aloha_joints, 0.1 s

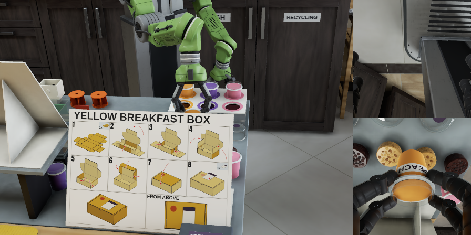R joints 8 1 39 72 133 114 78, 584 -304 916, 29 -20 -94, 58 81 1, 33, tips 19 -24 146, 18 25 145, -18 29 146, -18 -28 146. L joints -8 -41 4 95 157 87 -108, 77 189 630, -25 0 -97, 0 -100 0, 126, tips 18 74 147, 18 -74 147, -18 -74 147, -18 74 147. Torso joints 761. Base. Camera 1596 -1004 1604, -73 47 -50, 56 83 -5
[-0.139, -0.716, 0.078, 1.658, 2.738, 1.512, -1.885, 1.00, 0.018, 0.074, 0.147, 0.018, -0.074, 0.147, -0.018, -0.074, 0.147, -0.018, 0.074, 0.147, 0.131, 0.017, 0.673, 1.259, 2.324, 1.993, 1.368, 0.26, 0.019, -0.024, 0.146, 0.018, 0.025, 0.145, -0.018, 0.029, 0.146, -0.018, -0.028, 0.146, 0.761, 0.000, 0.000, 0.000]

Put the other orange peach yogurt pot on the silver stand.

[-0.138, -0.704, 0.055, 1.673, 2.736, 1.515, -1.886, 1.00, 0.018, 0.074, 0.147, 0.018, -0.074, 0.147, -0.018, -0.074, 0.147, -0.018, 0.074, 0.147, 0.084, -0.203, 0.815, 1.390, 2.251, 2.093, 1.346, 0.15, 0.018, -0.014, 0.143, 0.018, 0.011, 0.141, -0.018, 0.010, 0.141, -0.018, -0.010, 0.141, 0.761, 0.000, 0.000, 0.000]
